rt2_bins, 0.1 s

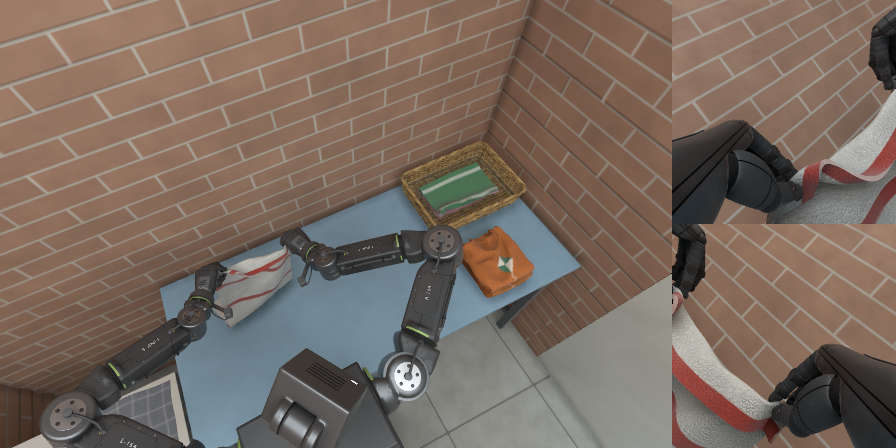R 565 -120 321, 53 20 -83, 78 28 56, 0, tips 10 35 103, 18 45 106, 1 44 107, -11 39 103, -24 40 92. L 572 78 323, 47 -34 -82, -77 31 -56, 1, tips 14 -29 105, 18 -44 106, 5 -43 106, -11 -40 104, -23 -40 92. Base. Camera -30 -69 1328, 49 -18 -85, -45 -89 -7

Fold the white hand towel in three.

0 128 128 128 128 128 128 255 128 128 128 128 128 128 128 128 128 128 128 128 128 128 128 128 128 128 128 128 128 255 128 128 128 128 128 128 128 128 128 128 128 128 128 128 128 128 128 128
